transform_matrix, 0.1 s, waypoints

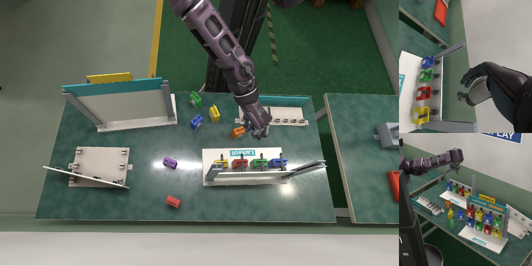R 372 -421 348, 21 -29 -93, 95 30 12, 17, tips 13 25 103, 20 55 104, 5 56 104, -8 34 55, -18 33 49. Base. Camera 434 -696 920, -25 24 -94, 60 80 4
matrix: -0.244 0.946 0.212 0.372 0.910 0.299 -0.286 -0.421 -0.334 0.123 -0.934 0.348; gripper: 0.017; thumb: 0.013 0.025 0.103; index: 0.020 0.055 0.104; middle: 0.005 0.056 0.104; ring: -0.008 0.034 0.055; little: -0.018 0.033 0.049
base: 0.000 0.000 0.000

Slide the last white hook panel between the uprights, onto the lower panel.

matrix: -0.141 0.975 0.173 0.348 0.944 0.185 -0.271 -0.449 -0.297 0.125 -0.947 0.385; gripper: 0.024; thumb: 0.013 0.021 0.104; index: 0.020 0.058 0.105; middle: 0.005 0.058 0.105; ring: -0.008 0.034 0.056; little: -0.018 0.033 0.050
base: 0.000 -0.001 0.000
